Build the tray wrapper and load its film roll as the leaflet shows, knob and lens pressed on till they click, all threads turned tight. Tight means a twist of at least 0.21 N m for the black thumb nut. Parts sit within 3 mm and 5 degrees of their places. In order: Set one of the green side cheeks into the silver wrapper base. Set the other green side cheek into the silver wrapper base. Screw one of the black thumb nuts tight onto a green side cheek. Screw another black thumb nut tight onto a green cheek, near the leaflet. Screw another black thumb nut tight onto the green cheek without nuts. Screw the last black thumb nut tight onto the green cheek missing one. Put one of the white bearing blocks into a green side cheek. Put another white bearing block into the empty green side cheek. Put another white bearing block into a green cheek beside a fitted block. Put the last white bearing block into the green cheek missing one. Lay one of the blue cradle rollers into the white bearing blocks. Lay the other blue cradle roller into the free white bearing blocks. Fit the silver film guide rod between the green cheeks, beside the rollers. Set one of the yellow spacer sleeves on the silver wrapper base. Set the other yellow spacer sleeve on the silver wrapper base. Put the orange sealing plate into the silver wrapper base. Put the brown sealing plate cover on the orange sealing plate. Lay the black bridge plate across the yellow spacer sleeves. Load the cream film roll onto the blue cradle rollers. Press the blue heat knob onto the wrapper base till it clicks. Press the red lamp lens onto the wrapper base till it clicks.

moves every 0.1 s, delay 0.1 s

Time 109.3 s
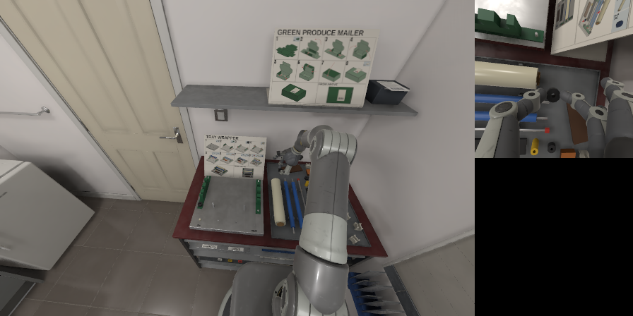C544 R572690424473596511506491599023t500474676i530595676m500521677r470598675e568572336

R467462492499518500500t500509497i500499500m500486495
R461471496499518500500t500511497m500485495
R456479498499518500500
R454486499499518500500m500484495
R453490501499518500500
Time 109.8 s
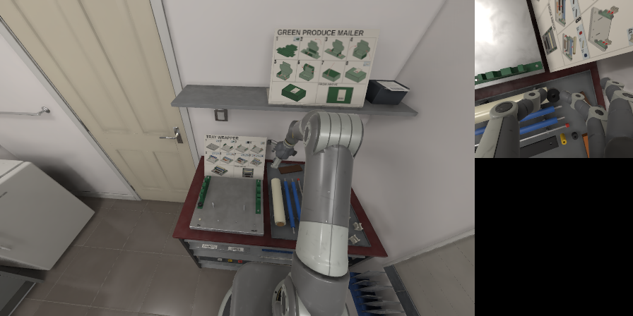C544 R555672419478596519541491591022t500475676i530594676m500521677r470595676e552554324

R453494502500517500500
R453498502500517500500
R453499503500518500500
R453500504500519500500
R453500503500519500500
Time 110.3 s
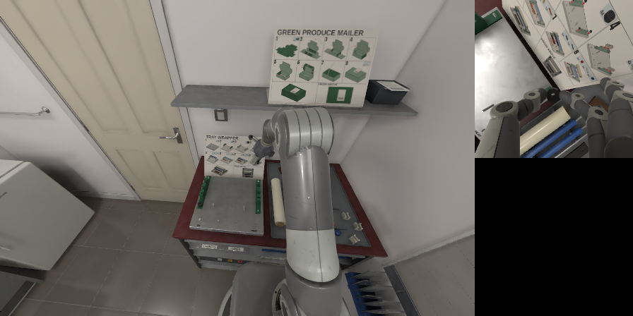C544 R529669420486596525570492571022t500475676i530594676m500520677r470595676e533550320

R454500503500518500500
R453500503500518500500
R453500503500518500500
R453500503500518499500
R452501502500518499500
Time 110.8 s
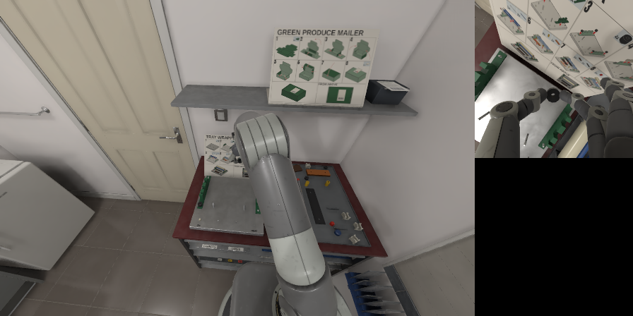C544 R503669422495596528590492542022t500475676i530594676m500520677r470595676e512554317

R450503502501513500500
R449506501501507500500
R450511500500503500500
R450517500
R455525500t500509497m500487495r500499500
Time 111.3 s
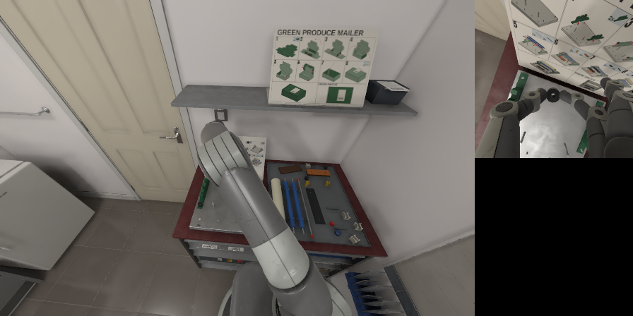C544 R475671423502596528597492523022t500475676i530594676m500520677r470595676e493565315

R460531498t500505498i500499500m500492497
R468538498t500507498m500490497
R476543499t500505498m500492497
R486543499t500507498i500501500m500490497
R493537499t500508498m500488496r500501500
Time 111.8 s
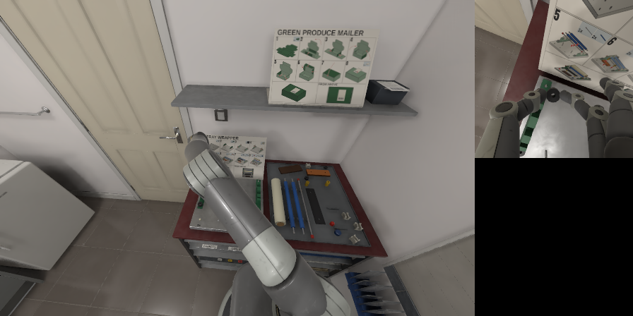C544 R454690422502596528597491522023t500475676i530593676m500521677r470594676e482582318

R498527499t500509497m500486495
R500518500t500511496m500484494
R501509500t500509497m500486495
Rt500505498i500499500m500492497r500499500
R500499500t500504499i500501500m500494498r500501500
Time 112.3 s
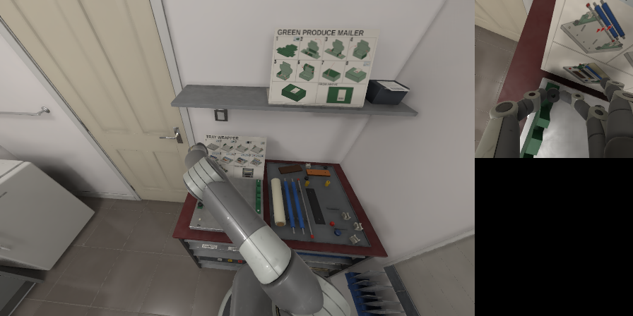C544 R452704422502596528597491523022t500475676i530594676m500521677r470595676e480590321

Ri500502499r500502499
Ri500503499m500493498
R499500501r500502499
R498501501499500501500
R499502501
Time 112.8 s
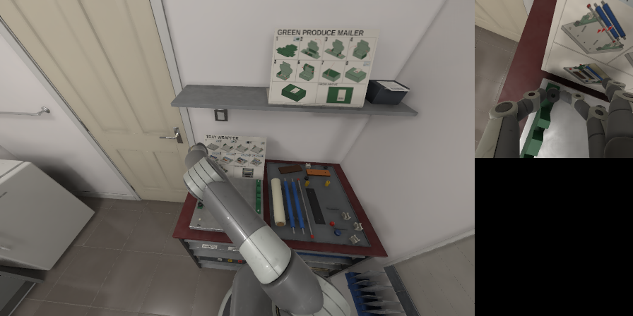C544 R452704422502596528597492523023t500474676i530597675m500521677r470597675e480590321

R500503501
hold
R500502499
R500503499
hold
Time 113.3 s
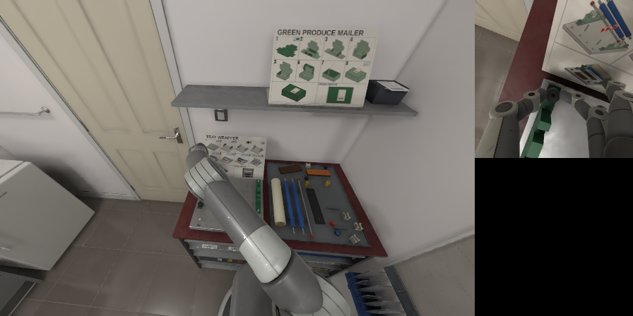C544 R452705422501596527597493523023t500474676i530597675m500521677r470597675e480591322

R500501500
Rt500505499m500491497r500499500
Ri500499500
Rt500506498m500490496r500499501
R500501500500502500500t500508497i500498501m500487495r500499501
R499501500500508500500t500509497m500485494
R499500500500515500500t500505499i500498501m500491497r500498501
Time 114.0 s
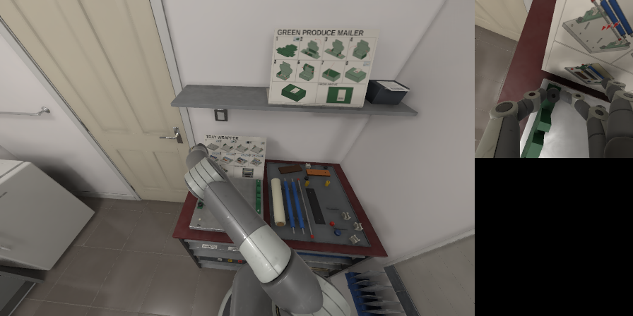C544 R452706422501596527597493522023t500475676i530596676m500521677r470596676e480591322

R499500500500518499500t500504499i500499500r500499500
R499500500500518499500t500505499m500490497
R499500501500518500500t500507498m500488496
R499501501500518500500t500508497m500486495
R499500500500518500500t500509497m500484494
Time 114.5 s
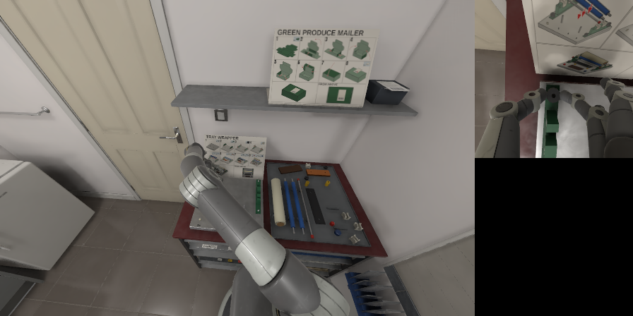C544 R452706422510596525599492490023t500475676i530594676m500521677r470595676e475598320

R499500500500518500500t500510497m500482493
R499501501500517500500
R499500501500517500500t500509497
R500500501500518500500
R500500501500517500500
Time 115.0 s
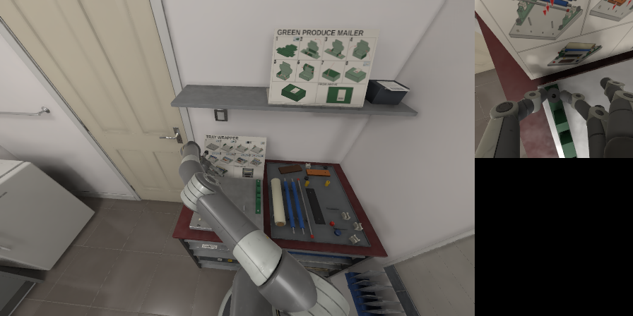C544 R451706422518596520590492457022t500476675i530594676m500521677r470595676e474607322

R500500501500510500500
hold
R500500500
hold
Rt500507498m500486495
Rt500502500m500495499
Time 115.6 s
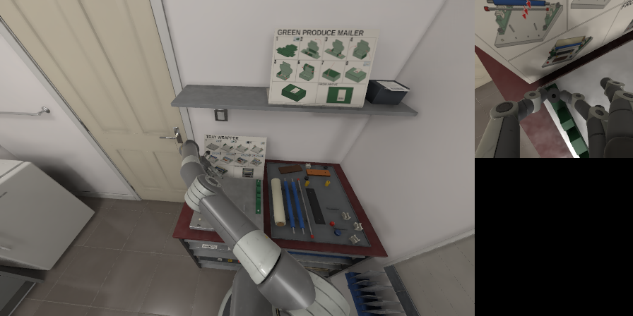C544 R451706422521596517582492443023t500476676i530594676m500522677r470595676e475612323

Rt500499500m500501500
Rt500498500m500502500
Rt500497500m500503500
Rt500496500m500503500
hold
Rt500497500i500513494m500502500r500512494
Ri500517491m500502500r500517491
Ri500517490r500517490
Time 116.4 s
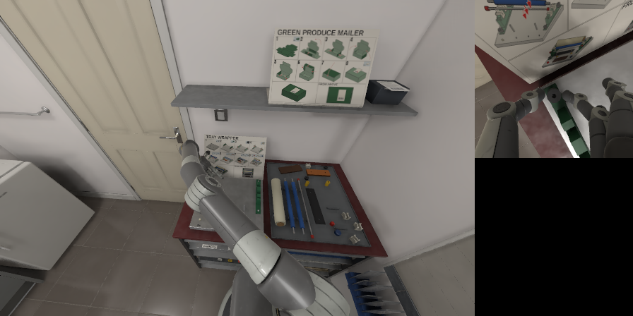C544 R451706422521596517582492443033t500471676i530601673m500527678r470601673e475612323

R500498500i500516489r500516489
R500490500i500514490r500513490
R500482500500499500500i500510492r500510492
R501481499500494500500
R502485498500489500500
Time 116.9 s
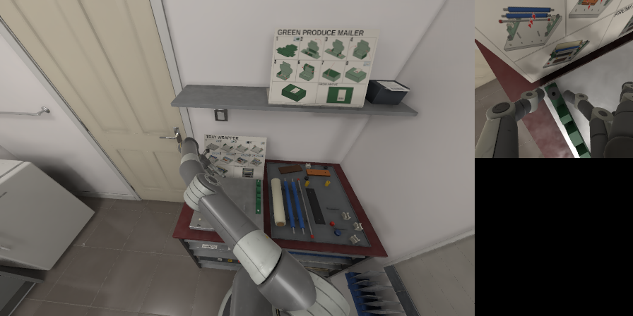C544 R451701422520596518583493444035t500470676i530623659m500528678r470622659e475609323

R501486498499485500500r500502499
R501486498499482500500
R501487498499482501500
R500488497499482501500
R497489497499482501500
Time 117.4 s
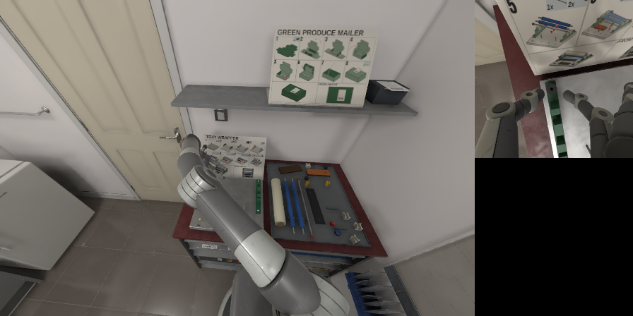C544 R452693421513597522596493473035t500470676i530624657m500528678r470625657e475596319

R495490497499482500500
R494491497499482500500
R492493497499483501500
R492495497499483501500
R492496497499482500500
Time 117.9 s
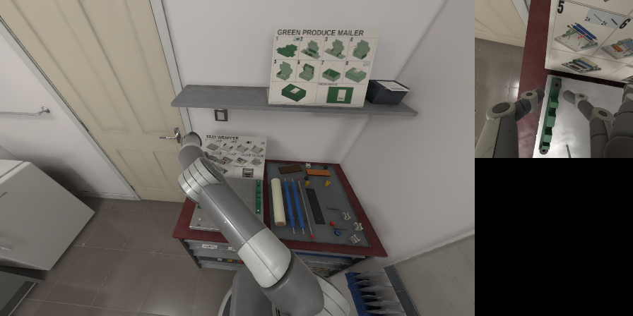C544 R448689420504597523599494508035t500470676i530624657m500528678r470625657e478587318

R491496497499482500500
R491497497498482500500
R492497497498482500500
R491498497499482500500
R492498497499482500500
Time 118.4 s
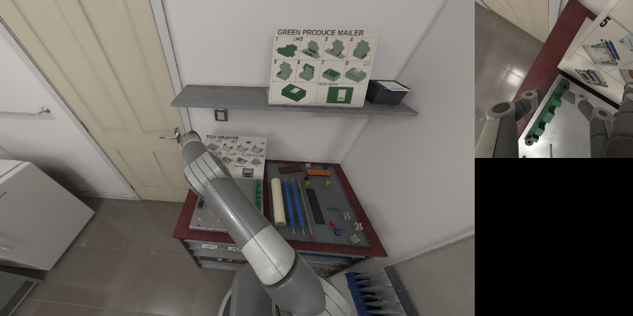C544 R443687418497598521590494543035t500470676i530624657m500528678r470625657e482583319

R491498498499483500500
R491498498499483500500
R491499498499482500500
R491498498499482500500
R492499498498482500500
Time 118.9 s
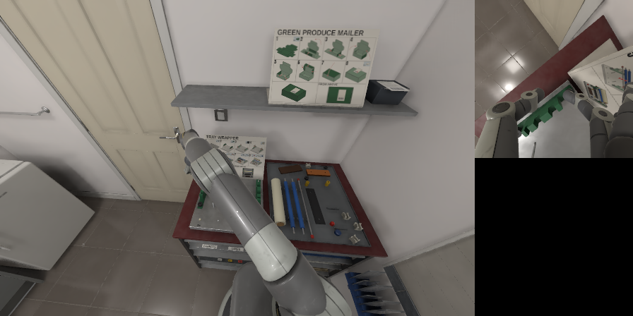C544 R437686417491598517570494571035t500470676i530624657m500528678r470625657e485583322

R492499498498482500500
R492499497499482499500
R491498498500482499500
R490499498499483500500
R491500499499483500500
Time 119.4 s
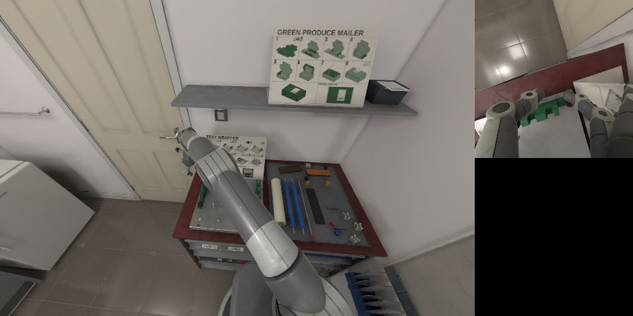C544 R432685415487599511541495591035t500470676i530624657m500528678r470625657e488585326

R492500499499482499500
R491498498499482499500
R491499498499482499500
R491499499500482499500
R492500499500482499500
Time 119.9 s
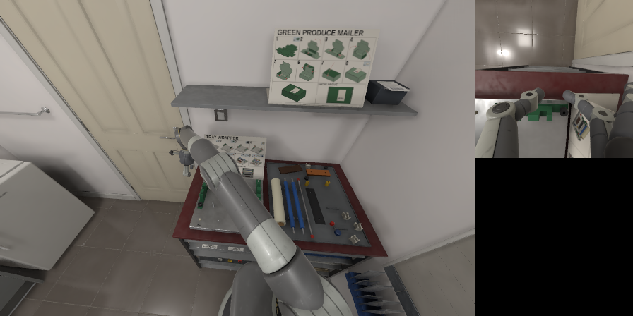C544 R427685414487599505506496600035t500470676i530624657m500528678r470625657e488592330

R497499499500482499500
R504500501500483499500
R508500502500483500500
R509501501499482499500
R510501502500482499500
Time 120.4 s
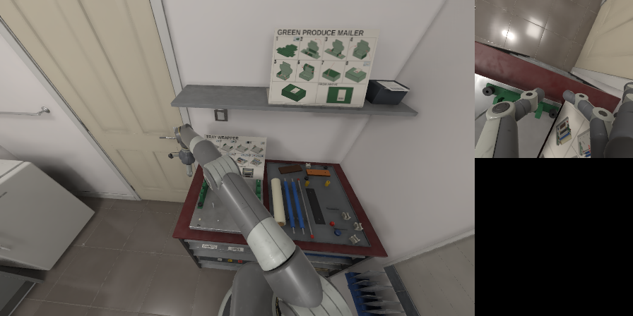C544 R428685414487599500472496596035t500470676i530624657m500528678r470625657e489598332

R509501501500482499500
R510499502500482499500
R509500502500482499500
R509501502500482498500
R509502502500483498500
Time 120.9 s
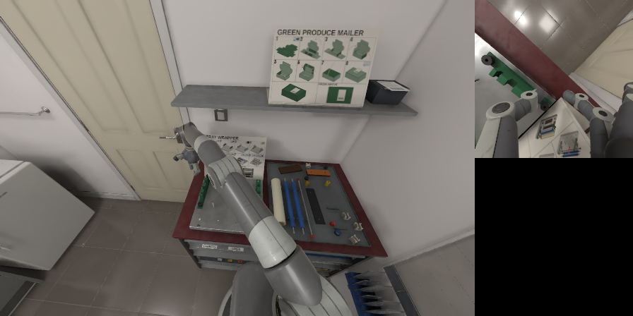C544 R433686415490599496440497580035t500470676i530624657m500528678r470625657e492601335

R509501502501483499500
R510501502501482499500
R510500502500482499500
R509501503500482499500
R509502502501482499500
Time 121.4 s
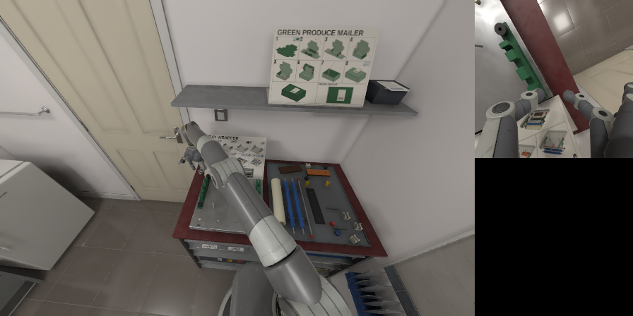C544 R438686417494600494416498554035t500470676i530624657m500528678r470625657e494604337

R509502502501482499500
R510501503501482499500
R510502503501483499500
R509502502501483499500
R509502502501482500500
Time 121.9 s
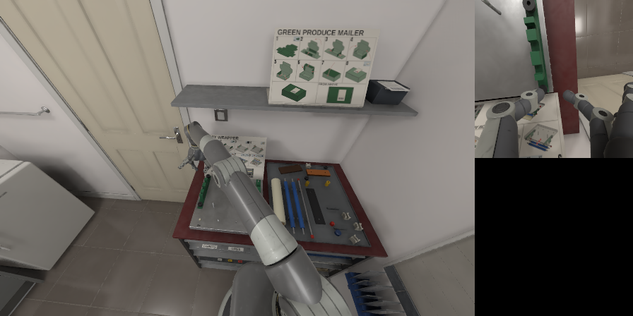C544 R443687418497600495402498522035t500470676i530624657m500528678r470625657e495603338

R509502503501482500500
R510502503501482499500
R510503503501482499500
R509505503501482500500
R509507503501483500500
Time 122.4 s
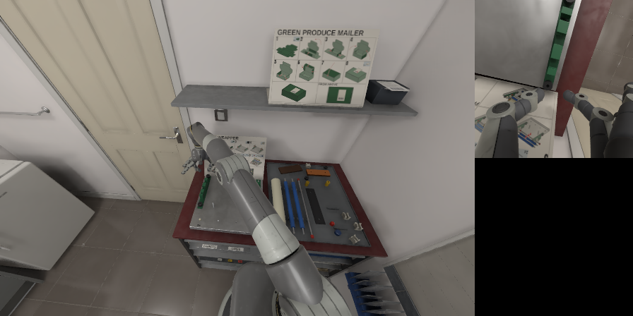C544 R449689420499600496401499486035t500470676i530624657m500528678r470625657e498601339

R508507502501483500500
R505509501501482500500
R504511502502482500500
R503513502501482500500
R501512502501483500500
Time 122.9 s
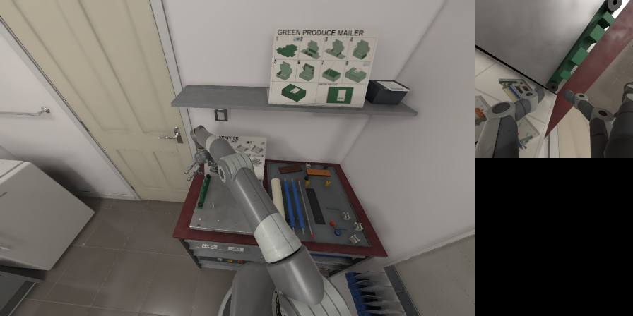C544 R452694421500600498412500453035t500470676i530624657m500528678r470625657e500600340

R499511502501485500500
R499510502501487501500
R499509501501490501500
R500508500501493500500
R500505500
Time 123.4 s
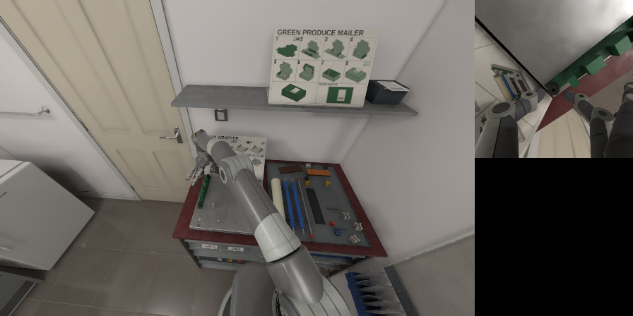C544 R451700422500600500427500432035t500470676i530624657m500528678r470625657e500604341

hold
hold
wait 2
R500503500
R500507500
R499510500
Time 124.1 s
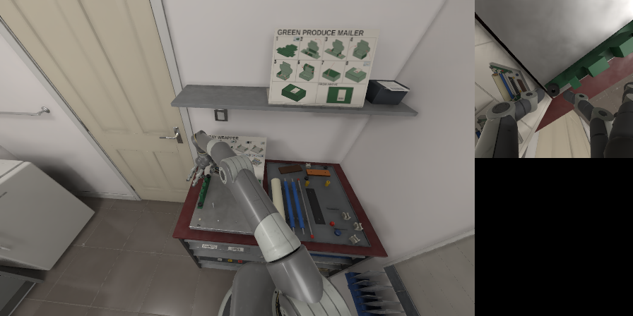C544 R452702422500600500427500431035t500470676i530624657m500528678r470625657e500604341

R499509500
R500507500
R501505500
hold
R500501500
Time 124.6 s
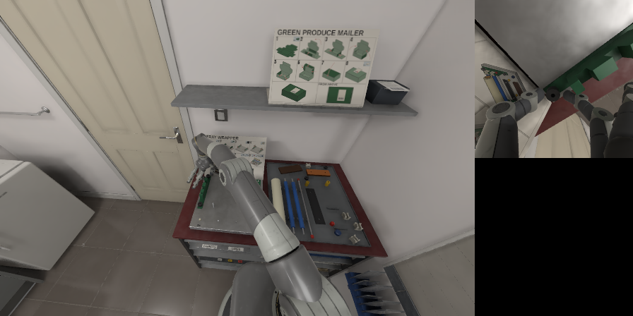C544 R451706422500600500427500431035t500470676i530624657m500528678r470625657e500607341

Rt500504500m500497500
Rt500505500m500496500
Rt500505500m500496500
Rt500504500m500496500
Rt500503499i500499501m500497499r500499501
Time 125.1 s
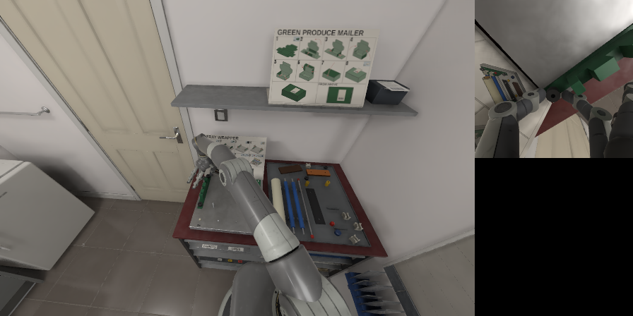C544 R451707422500600500427500431028t500473676i530624657m500525678r470625657e500608341

Rt500507498i500494505m500490497r500496504
Rt500508497i500493506m500488496r500492506
Rt500508497i500492506r500492507
Rt500511497i500492506m500488496r500492506
Ri500492506r500492506
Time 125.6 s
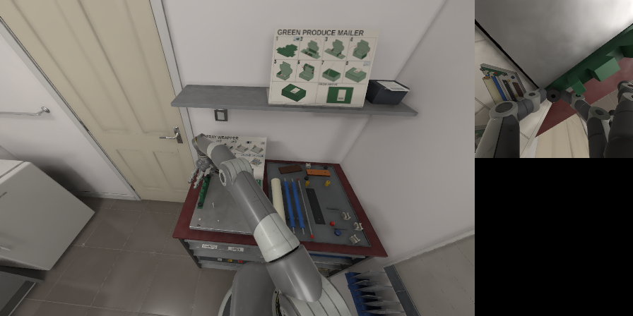C544 R451707422500600500427500431022t500475676i530616664m500521677r470618663e500608341

Rt500510497i500492505r500492506
R500499499500503501500t500511496i500492505m500486495
R499499499500521501500i500492505
R499499499499541500500t500512496i500492505m500484494r500500499
R499499499499550500500i500492504r500499500
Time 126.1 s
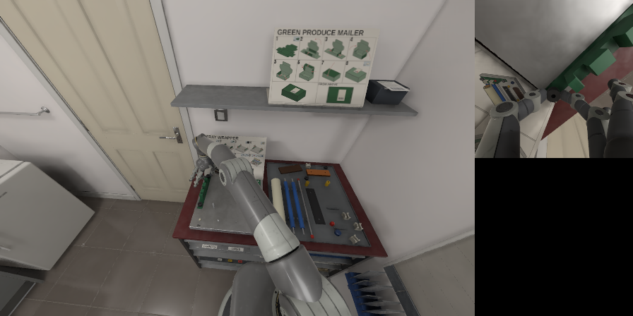C544 R451707422500600500414500449022t500476676i530604672m500521677r470609670e500607341

R498499499500551500500i500495502r500499500
R499499499500551500500i500496501m500485495r500494503
R499499499500550500500t500510496i500497501m500487495
R498499499500538500500t500505498i500499500m500494498r500499501
R498499499500521500500t500499500i500502500m500500499r500504498
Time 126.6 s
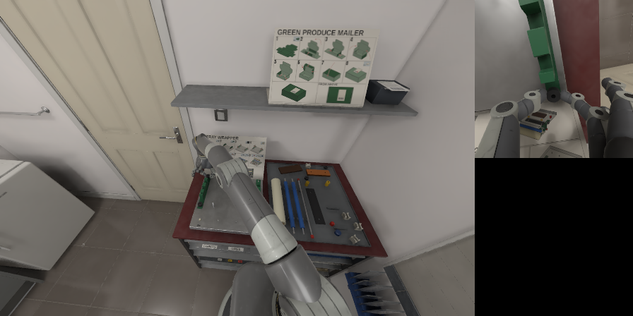C544 R451707422500600500408500540022t500476676i530596675m500521677r470602673e497608340

R499499499500498500500t500498500m500502500
R499499499500475500500t500498500m500502500
R500500499500463500500
R501500500500460500500
R501500501500461500500
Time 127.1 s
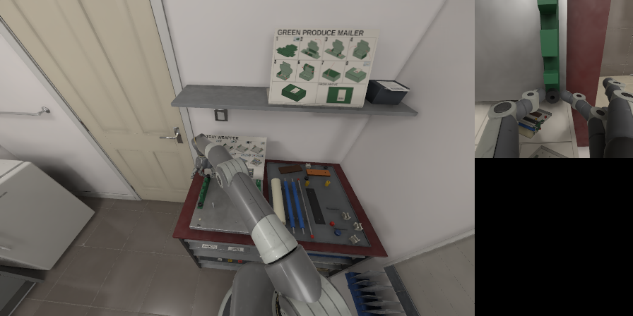C544 R451707422500600500401500510027t500472676i530599675m500523677r470606671e497607340

R500500500500461500500
R501500500500461500500
R501499500500461500500i500514491m500501501r500512491
R500500500500469500500t500502499i500526482m500499500r500518487
R500500499500482500500t500506498i500519487m500492498r500511492
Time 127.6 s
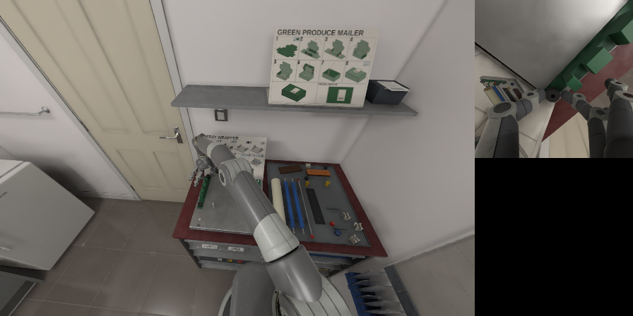C544 R451706422500600500420500440028t500472676i530605671m500523677r470612667e500607341

R499500499500504500500t500511497i500503498m500485495r500497502
R499500500500526500500t500513496i500492506m500483494
R499500500500537500500t500513496r500492506
R499500500500540500500t500513496i500492505m500484494r500492505
R499499500500540500500i500492505r500492505
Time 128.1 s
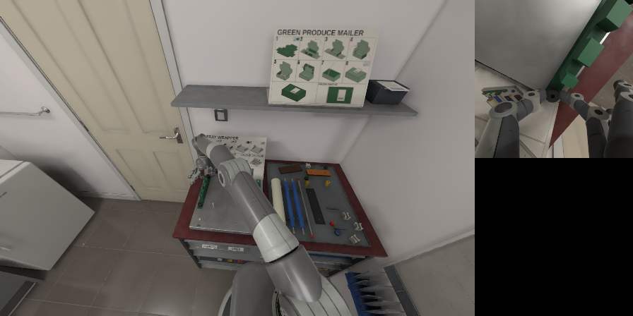C544 R451707422500600500405500468021t500474675i530612667m500519676r470613666e499608341

R500499500500540500500i500492505r500492505
R500500500500540500500i500492505r500492505
R500500500500539500500t500512497i500493504m500485495r500493504
R500499500500530500500t500505499i500499500m500493498r500499500
R500499499500517501500t500499500i500505497m500500499r500505497e495497498
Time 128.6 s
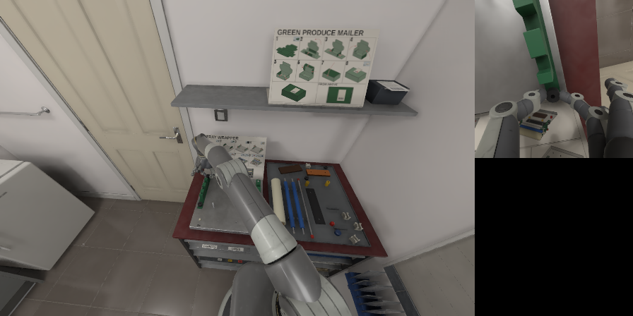C544 R451707422500600500409500542021t500475675i530600674m500519677r470601674e497608340

R499500499500496501500t500498500m500501500
R499500499500474500500m500501500
R500500499500463500500
R501500500500460500500
R501500500500460500500t500500499
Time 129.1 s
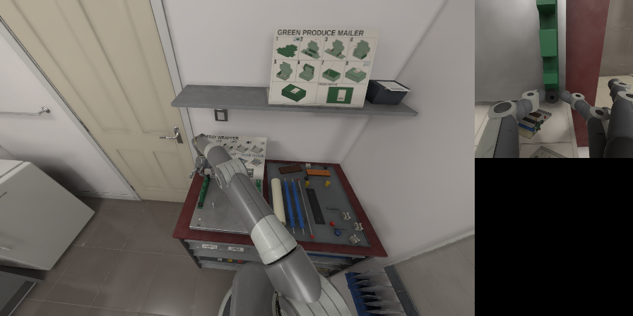C544 R451707422500600500401500511025t500472676i530606671m500521677r470606670e497608339

R501500501501461500500
R501500501501461500500t500501499
R501499499500461500500t500501500i500514490m500501501r500515489
R501500499500470500500t500499500i500519486r500518487
R499500500500482500500t500503500i500513490m500495499r500513491
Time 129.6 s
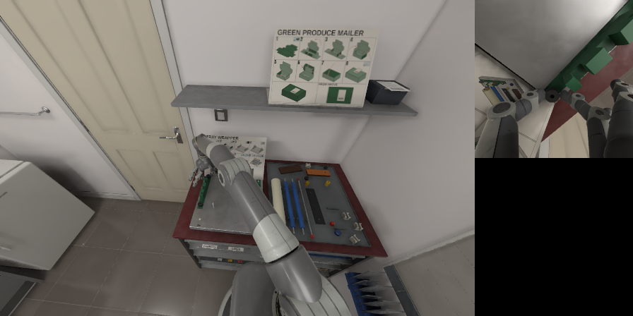C544 R451707422500600500420500440026t500472675i530613666m500522677r470614665e499607341

R499500500500503500500t500508498i500499501m500487496r500498501
R499500500500526500500t500513496i500492506m500481493r500492506
R499500500500538500500i500492506m500483493r500491507
R500500500500540500500t500514496i500492506m500483493r500496503
R500500500500540500500i500492505r500499501
